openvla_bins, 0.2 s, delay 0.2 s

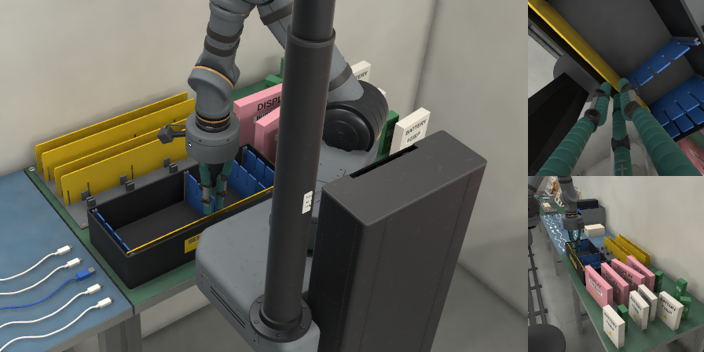R -105 53 1616, -6 77 64, -60 -54 59, 17. Base. Camera 1187, 6 -77 -64

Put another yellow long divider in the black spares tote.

105 105 149 128 128 128 45 128 128 128
